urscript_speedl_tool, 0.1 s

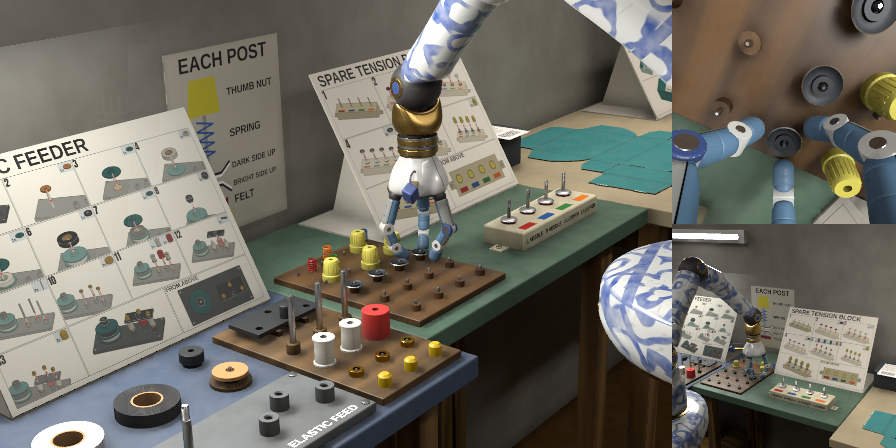R 105 555 1488, 1 100 0, -75 1 66, 36, tips 0 -26 147, 23 13 147, -23 12 147. Base. Camera 582, -1 32 95, 100 4 0

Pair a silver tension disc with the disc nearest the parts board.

speedl(in_tool([-0.004, -0.003, 0.004, 0.00, 0.00, 0.00]), a=5)
rq_move(190)
set_thumb([0.000, 0.000, 0.000])
set_index([0.000, 0.000, 0.000])
set_middle([0.000, 0.000, 0.000])
set_base([0.000, 0.000, 0.00])
